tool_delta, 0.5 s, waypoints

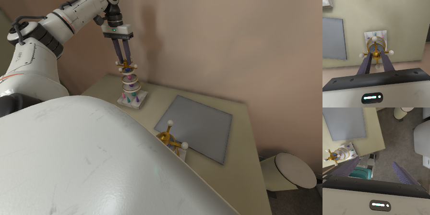R 308 88 -24, 0 100 0, 71 0 -70, 128. L -198 281 584, 0 100 0, -96 0 28, 36. Base. Head 45 49. Camera 562, 0 75 66, 100 0 0

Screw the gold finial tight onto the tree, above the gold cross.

R500500500 L504484452500500496500 B500500500
